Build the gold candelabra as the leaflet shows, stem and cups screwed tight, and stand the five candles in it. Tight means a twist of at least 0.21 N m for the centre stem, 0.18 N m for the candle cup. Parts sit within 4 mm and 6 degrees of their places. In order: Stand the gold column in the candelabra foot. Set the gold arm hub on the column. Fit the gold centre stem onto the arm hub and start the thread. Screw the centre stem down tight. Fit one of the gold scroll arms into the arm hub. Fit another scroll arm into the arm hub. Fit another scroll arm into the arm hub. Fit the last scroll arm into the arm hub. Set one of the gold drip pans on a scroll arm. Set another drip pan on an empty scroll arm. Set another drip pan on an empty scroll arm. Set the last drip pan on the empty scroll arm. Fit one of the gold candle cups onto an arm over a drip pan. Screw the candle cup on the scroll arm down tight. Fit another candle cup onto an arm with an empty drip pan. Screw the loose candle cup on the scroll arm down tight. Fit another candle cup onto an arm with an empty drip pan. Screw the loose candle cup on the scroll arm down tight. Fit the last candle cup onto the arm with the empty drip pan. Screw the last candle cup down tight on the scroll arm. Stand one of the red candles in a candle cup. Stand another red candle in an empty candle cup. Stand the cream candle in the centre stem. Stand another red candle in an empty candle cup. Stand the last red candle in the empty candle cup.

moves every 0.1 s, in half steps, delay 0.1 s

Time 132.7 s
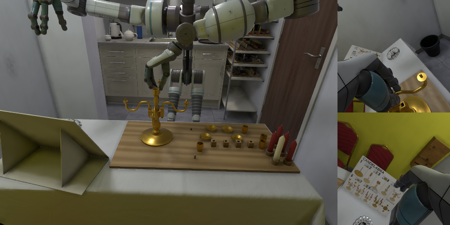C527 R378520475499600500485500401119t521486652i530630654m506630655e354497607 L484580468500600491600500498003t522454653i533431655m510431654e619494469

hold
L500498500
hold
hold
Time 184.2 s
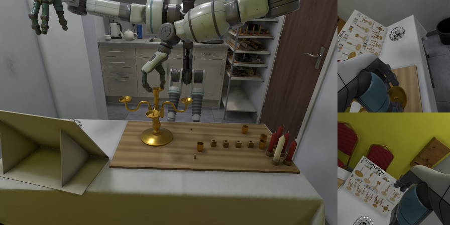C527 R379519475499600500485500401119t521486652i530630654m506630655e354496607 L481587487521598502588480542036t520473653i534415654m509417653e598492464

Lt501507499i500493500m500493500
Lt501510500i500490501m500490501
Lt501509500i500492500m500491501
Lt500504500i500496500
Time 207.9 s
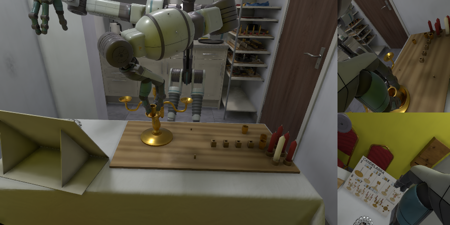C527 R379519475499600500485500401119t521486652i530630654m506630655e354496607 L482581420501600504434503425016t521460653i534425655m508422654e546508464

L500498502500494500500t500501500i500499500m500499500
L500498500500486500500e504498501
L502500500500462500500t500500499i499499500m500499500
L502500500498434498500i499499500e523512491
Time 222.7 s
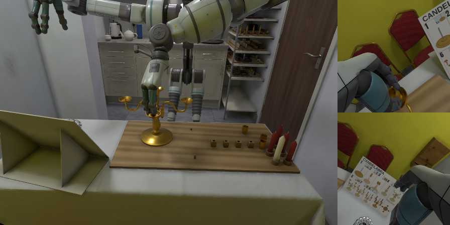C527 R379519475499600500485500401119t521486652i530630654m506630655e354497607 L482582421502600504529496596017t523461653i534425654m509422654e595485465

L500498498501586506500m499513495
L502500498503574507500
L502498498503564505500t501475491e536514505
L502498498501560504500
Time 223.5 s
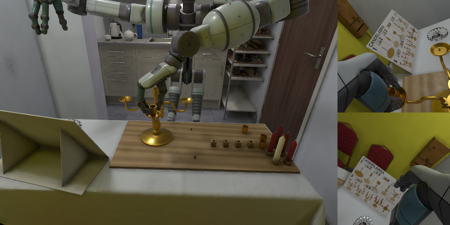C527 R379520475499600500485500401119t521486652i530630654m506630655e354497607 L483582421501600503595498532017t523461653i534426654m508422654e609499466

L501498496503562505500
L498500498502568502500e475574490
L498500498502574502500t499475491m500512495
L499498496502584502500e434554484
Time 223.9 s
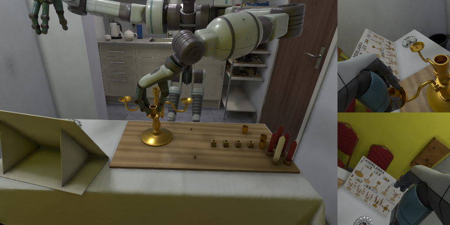C527 R379519475499600500485500401119t521486652i530630654m506630655e354496608 L483582421501600503599500487017t523461653i534426654m508422654e606513464

L499500496504594503500
L497500495502604502500e385530483
L496500497502610502500
L496498497502616500500e350502492
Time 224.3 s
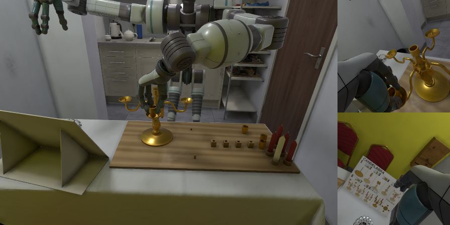C527 R379519475499600500485500401119t521486652i530630654m506630655e354496607 L483582420499600503568502426017t523461653i534426654m508422654e587521461

L496500497502618500500
L496498497500618500500e351484507
L496498499500616500500
L496498499500614498500e384456518
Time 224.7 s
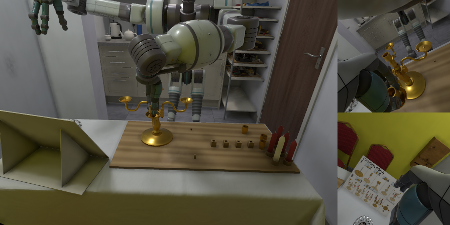C527 R379519475499600500485500401119t521486652i530630654m506630655e354496608 L483582420498600503494503400017t522461652i534426654m508421654e560520462

L498500500500610498500e407432517
L498496500498600498500e433422515
L500498500498564498500
L500498500
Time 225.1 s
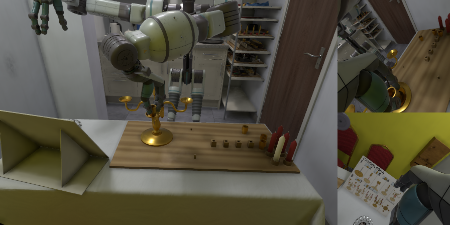C527 R378519475499600500485500401119t521486652i530630654m506630655e354496607 L482582420500600504435503424017t522461652i534426654m508422654e547508464

hold
Lt499481494i498510497m500510496
Lt499484495i498509497
hold
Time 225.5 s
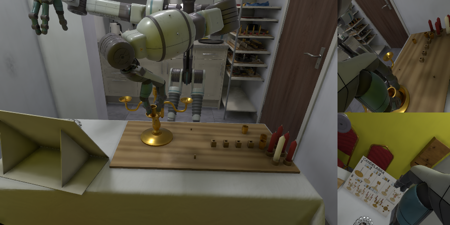C527 R379519474499600500485500401119t521486652i530630654m506630655e354496607 L483582420500600504434503425017t521461653i534426654m509421654e547508464

Lt499483495
L498496502
L497496504
L497496504500502500500
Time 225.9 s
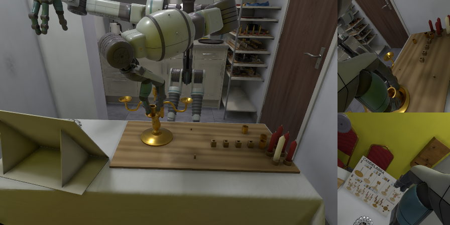C527 R379519475499600500485500401119t521486652i530630654m506630655e354496607 L482582420501600504434503425017t521462653i533426654m509421654e546508464

hold
hold
hold
L500500500500498500500t500491498i499504499m500505499
Lt500499500i500500501m500501500
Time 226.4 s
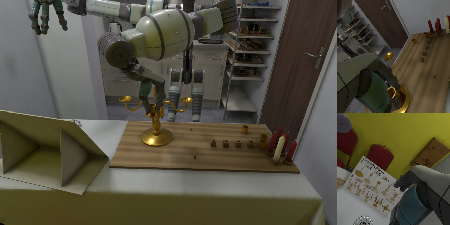C527 R379519475499600500485500401119t521486652i530630654m506630655e354496607 L482582420501600504434503425018t521462653i533426654m509421654e547508464

L502500500500494500500t500501500i500499500m500499500
L502498500500486500500
L502500500500462498500t500500499i500499499m500499499e508506497
L500500500500436498500i500498500m500499500
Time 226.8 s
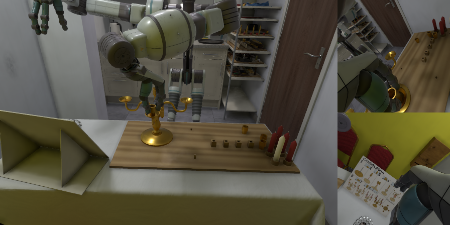C527 R379519475499600500485500401119t521486652i530630654m506630655e354496607 L482582420501600503443503418022t520465653i533425654m509420654e547509464

L500500500500410498500t500503500i500496500m500496500e548514489
L502500500498396498500i500496500m500497500
L504498501500388498500m500499500e604502483
L504500501500388498500i500497500
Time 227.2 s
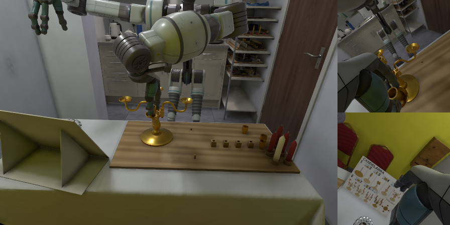C527 R379519475500600500485500401119t521486652i530630654m506630655e354497607 L482582421502600503507503400028t520467653i534420654m509417654e560511461

L504498501500388500500t501500500i500497500e635488491
L502500500500388500500
L502496500500386502500m500499500e641466506
L502498502500388502500
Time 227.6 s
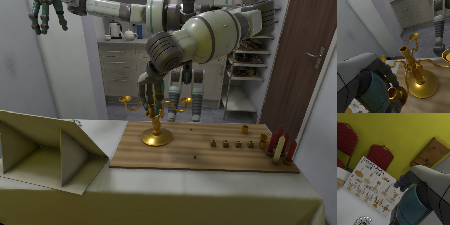C527 R379520475500600500485500401119t521486652i530630654m506630655e354497607 L482582421503600504581500441030t521467653i534417654m509417654e585507461

L504496503498394502500e610436520
L502498502498400502500
L500496502498408502500e545398525
L499498504498418502500
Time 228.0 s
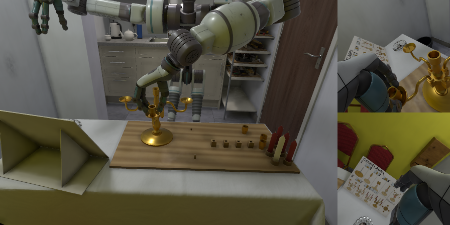C527 R379519475499600500485500401119t521486652i530630654m506630655e354496607 L482582421502600505600498497030t521467653i534417654m509416654e600492465

L498496502496424499500e465354533
L500500502498440500500
L500498500498458500500e439392532
L502498500498472500500
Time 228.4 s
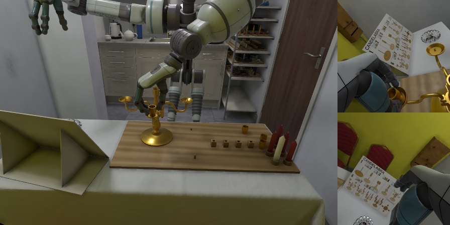C527 R379519475499600500485500401119t521486652i530630654m506630655e354496607 L482582421501600505592497539030t521467653i534417654m509416654e592468470

L502498500498476500500
L504500501498476500500e437432529
L500500500498476498500e435440529
L500498500498478498500e448456523
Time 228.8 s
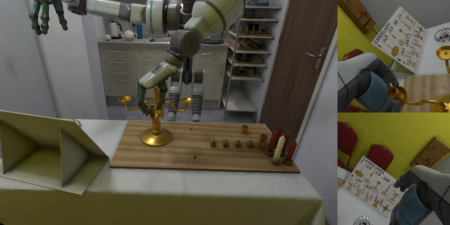C527 R379519475499600500485500401119t521486652i530630654m506630655e354496607 L482581421500600504584498555030t521467653i534417654m509416654e580455476

L500500502500478498500e466476513
L500498500500476498500e480484509
L500502500500472498500e480486509
L500500500498468498500e485490506
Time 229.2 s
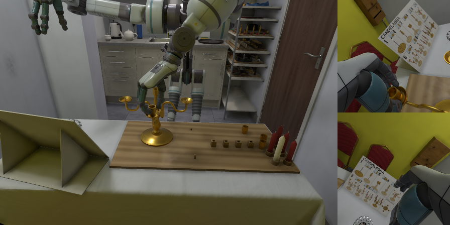C527 R379519475499600500485500401119t521486652i530630654m506630655e354496607 L482582421501600505573497568030t521467653i534417654m509416654e576451478

L498500502498464498500e500502498
L496498499498460500500e518518488
L498502500498460500500e525532481
L500500498498460498500e523534481
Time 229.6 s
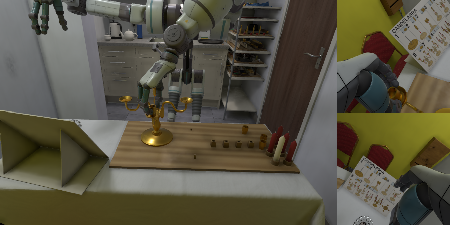C527 R379519475499600500485500401119t521486652i530630654m506630655e354496607 L482582421500600504553497585030t521467653i534417654m509416654e578454476

L500498498500442498500
L498502500501418496500e461518490
L494500501499404496500e457550476
L494502501499400494500e474588460
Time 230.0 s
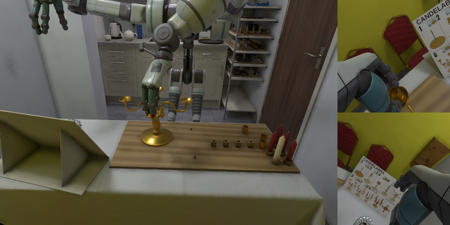C527 R379519475499600500485500401119t521486652i530630654m506630655e354496607 L482581421499600504505496600030t521467653i534417654m509416654e574460473

L498504500499396494500e481622451
L501504496499392494500e464634454
L502504500501410494500
L500502502501448494500
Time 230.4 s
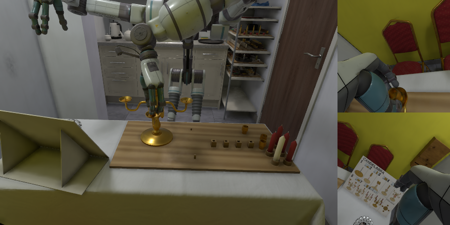C527 R379519474499600500485500401119t521486652i530630654m506630655e354496607 L482582420499600504440497580030t521467653i534417654m509416654e569483464

hold
hold
hold
hold
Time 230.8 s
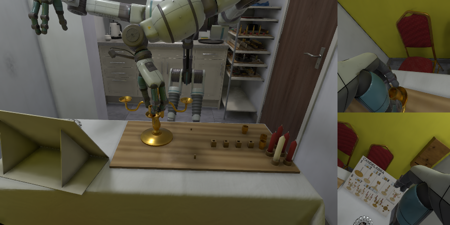C527 R379519475499600500485500401119t521486652i530630654m506630655e354496607 L482581421501600503434498575030t521467653i534417654m509416654e566484464

hold
L500502500
L500504498
hold
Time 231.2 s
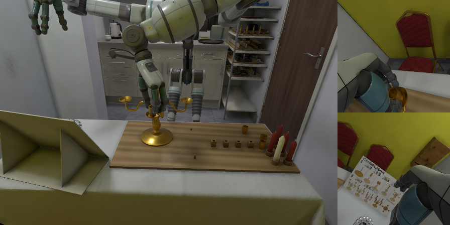C527 R379519475499600500485500401119t521486652i530630654m506630655e354496607 L482582421501600504434498575030t521467653i534417654m509416654e566484464

hold
hold
L500500500500502500500t500499500m500501500
L500500500500504500500t500495500i500504500m500505500
L500500500500510502500
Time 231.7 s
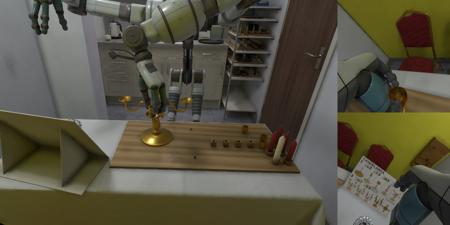C527 R379519475499600500485500401119t521486652i530630654m506630655e354496607 L482582420501600504435498576029t521467653i534417654m509417654e567484464

L500500500500520502500t500496500i500504500m500505500
L502500500502544502500t500502500i500504500m500505500
L502500500502564502500i500504500m501500500
L504500501501572504500i500504501m500499500e575492501
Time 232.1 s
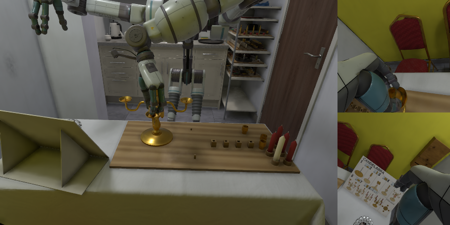C527 R379519475500600500485500401119t521486652i530630654m506630655e354497607 L482582420501600504452497588023t522466653i534423654m509423655e574483464

L502500502499568504500t500493499i500501500m500502499
L502498502499566504500t501483496i499506498m499509497
L499502504501564504500t502474492i498510495m499513495e568504504
L500500500501562504500t502474491i498512495m499514494
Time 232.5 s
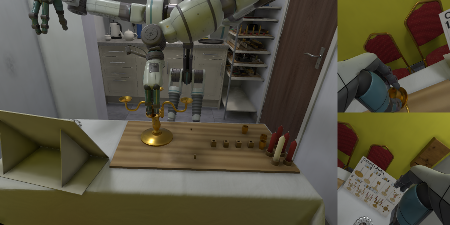C527 R379519475499600500485500401119t521486652i530630654m506630655e354496608 L482582421502600503497497600018t522462653i534424655m509424654e587482465

L502500500501558504500t502474491i498513495
L502500500501556504500e554510504
L502498500501554504500i498512496
L500498500501554504500e544508504
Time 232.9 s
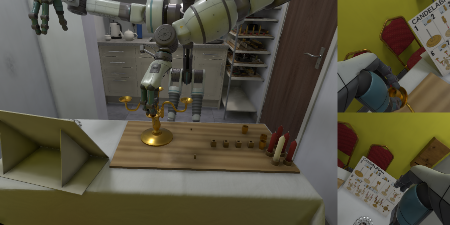C527 R379519475499600500485500401119t521486652i530630654m506630655e354496608 L482582421502600503541496591016t522461653i534425654m508424654e597484466

L500500500501554504500
L502500498501554504500e534508505
L502500500501554504500
L502500498501554504500
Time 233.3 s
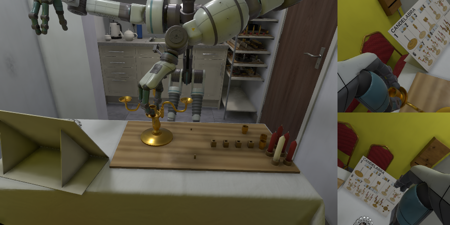C527 R379519475499600500485500401119t521486652i530630654m506630655e354496607 L482582421501600503568497573016t522461652i534425654m508424654e604485467

L500500498501554504500t501475491m500514494
L500500498501554504500
L500500498502554502500
L500500498502554502500
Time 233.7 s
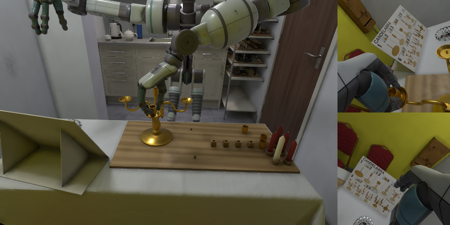C527 R379519475499600500485500401119t521486652i530630654m506630655e354496607 L482582421501600503590498543016t522461652i534425654m509424654e608494466

L500500500504556503500e505570493
L500500500504554503500
L498500500502554502500
L500500500502554502500
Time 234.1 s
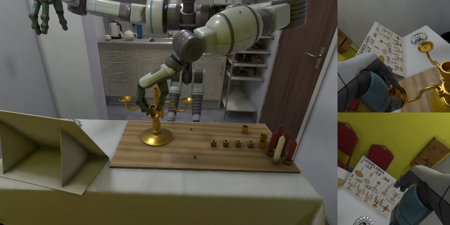C527 R379519475499600500485500401119t521486652i530630654m506630655e354496607 L482582421500600503600499502016t522461652i534425654m509424654e608507464

L500500500502554502500
L500500500502554500500e457536490
L498500500502554500500t500475492
L498500500502554500500
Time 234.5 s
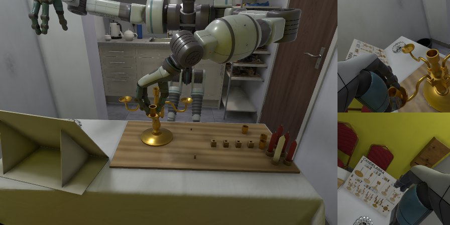C527 R379519475499600500485500401119t521486652i530630654m506630655e354496607 L483582420500600503594501465017t523461653i534425654m509424654e601516463

L498502500502554500500e441518491
L500500500500556500500
L500500500500556500500
L500502500500554498500
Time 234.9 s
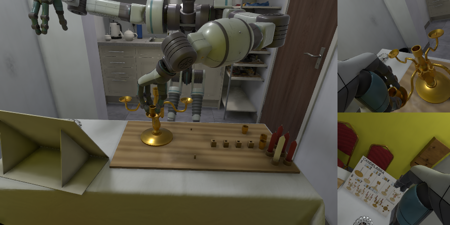C527 R379519475499600500485500401119t521486652i530630654m506630655e354496607 L483582420499600503574503433016t523461653i534424654m509424654e589520461

L498502500500554498500e426500495
L498500500500554498500t497475491
L500500500500554500500
L500500500500500500500e500500500
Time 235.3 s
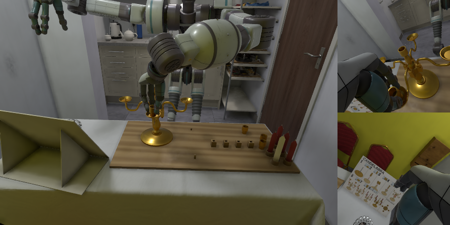C527 R379519475499600500485500401119t521486652i530630654m506630655e354496607 L482582420499600503549503413016t525461653i534424654m509425654e576521460

hold
hold
hold
Lt496476491
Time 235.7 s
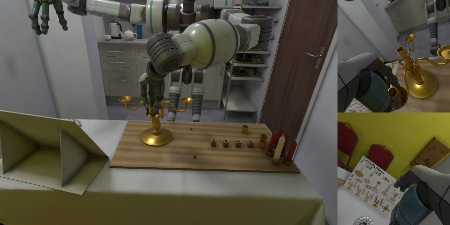C527 R379519475499600500485500401119t521486652i530630654m506630655e354496607 L483582420499600503553503415016t524461653i534424654m509424654e579520460

hold
hold
Lt496479493i498510497m500512495
Lt498491498i499504499m500505498
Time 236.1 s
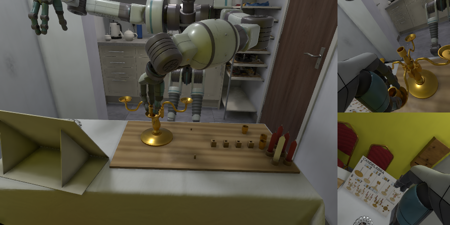C527 R379519475499600500485500401119t521486652i530630654m506630655e354496607 L482582420499600503553503415017t523461653i534424654m509424654e579520460

Lt500501500i500499500m499500500
Lm500499500
hold
Lt499500500i500499500m501499500
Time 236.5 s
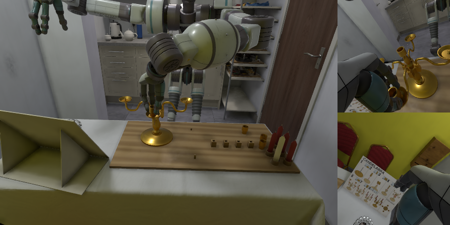C527 R379519475499600500485500401119t521486652i530630654m506630655e354496607 L482582420499600503553503415020t524463653i534422654m508423655e579520460

Lt499502500i500498500m500498500
Lt499504500i500496500m500495500
Lt500504499m500495499
Lt500502500m500496500
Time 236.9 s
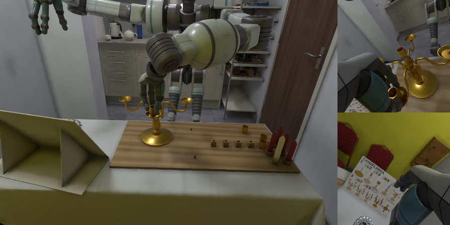C527 R379519475499600500485500401119t521486652i530630654m506630655e354496607 L482582420499600503553503415029t523467653i534418654m509418654e579520460

Lt499500500
L500498502i499499500
hold
Lt499500500
hold
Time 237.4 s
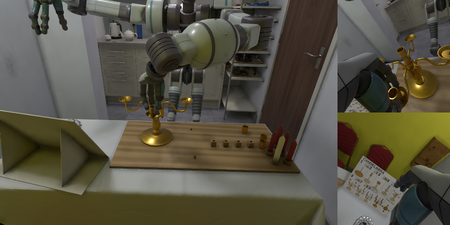C527 R379519475499600500485500401119t521486652i530630654m506630655e354496607 L482581420499600503553503415030t522467653i533417654m509417654e579520460

hold
L500500500500484500500
L500500500500464498500
L502500500500432498500e584492506
L502500502500406498500
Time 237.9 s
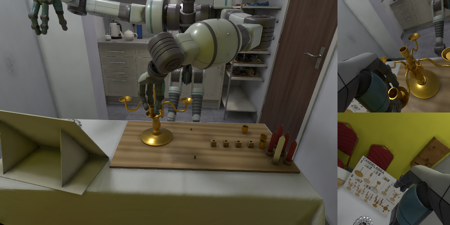C527 R379519475499600500485500401119t521486652i530630654m506630655e354497607 L482582420500600503566502425030t522467653i533417654m509417654e587520461

L504498503500396500500e615468515
L502496502500402500500
L500494502498412502500e576440517
L498498502500424502500
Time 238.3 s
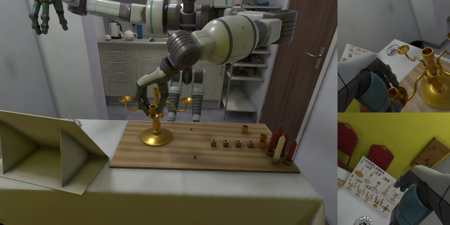C527 R379519475499600500485500401119t521486652i530630654m506630655e354497607 L482582421501600504599499490030t522467653i533417654m509417654e605511464

L500498502500432502500e533426513
L500498500500436502500
L502496500498440500500
L500498502498444500500e484414510
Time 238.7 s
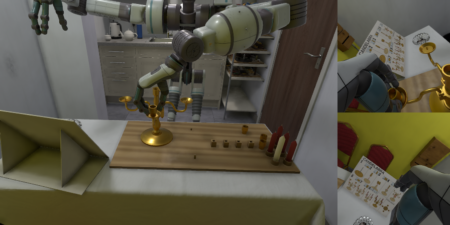C527 R379519475499600500485500401119t521486652i530630654m506630655e354496607 L482582421500600504595499530030t522467653i533417654m509417654e609496466

L500498502498446500500e482426510
Re500500500 L498498502498444498500e488470502
L498502502501438496500e497526493
L498504500500432498500e502564488
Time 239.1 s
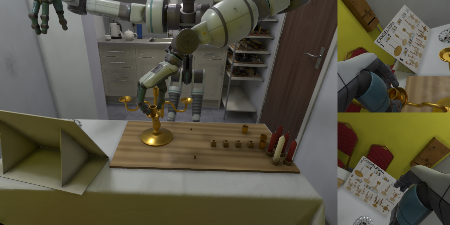C527 R379519475499600500485500401119t521486652i530630654m506630655e354496607 L482581421500600504577498564030t522467653i533417654m509417654e606490466

L500498498498430498500e498572488
L498494498496452499500e489552490
L498502502498478498500
hold
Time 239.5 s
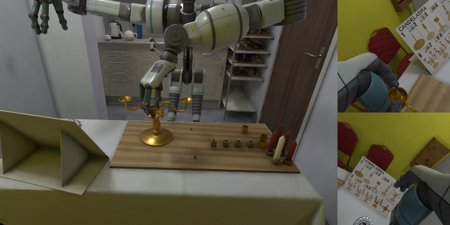C527 R379519475499600500485500401119t521486652i530630654m506630655e354496607 L482582421499600504547497588030t522467653i533417654m509417654e606500465

hold
L502500500
hold
hold
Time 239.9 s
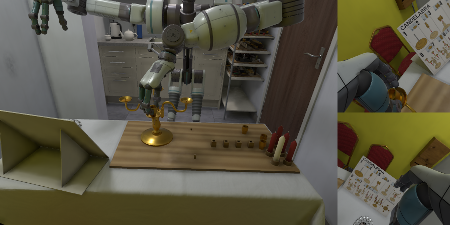C527 R379519475499600500485500401119t521486652i530630654m506630655e354496607 L482581421499600504546497589030t522467653i533417654m509417654e606500465

L502500500
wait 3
L500500500500502500500t500498500i500503500m500503500
Lt500496500i500505500m500505500
L500500500500504500500m500505500
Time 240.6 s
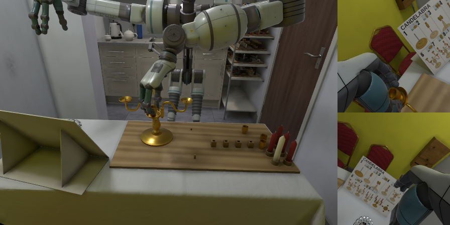C527 R379519475499600500485500401119t521486652i530630654m506630655e354496607 L482581421499600503547497588027t522466653i533419655m509418655e606500465

L500500500500508500500t500496500i500505500m500505500
L500500500500514500500t500501500i500505500m501500500
L500500500500522502500t500496499i500502499m500502499
L500500500500530502500t501485496i499506498m500507497
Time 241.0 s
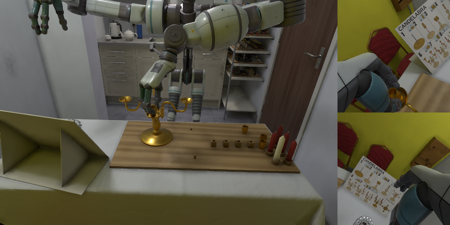C527 R379519475499600500485500401119t521486652i530630654m506630655e354496607 L482581421500600503555498583022t522465653i534423655m509421655e608501465

L502500500500534502500t502475492i498510496m499512495
L502500500500538502500e516502504
L502500500500538502500t501475492i498511496m499513495
L500500498502538502500t499476492
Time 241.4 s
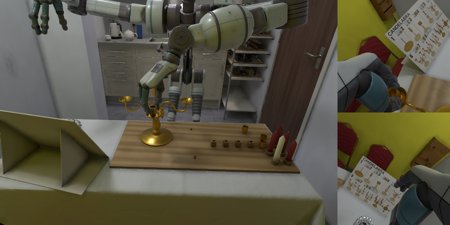C527 R379519475499600500485500401119t521486652i530630654m506630655e354496607 L482581421500600503574498567017t525461652i533424654m508423654e611501466

L500500498502538502500i498512496m500512495
L500500498502540502500t497477492
L500500500500540502500e506516501
L502500500500538502500t493477492
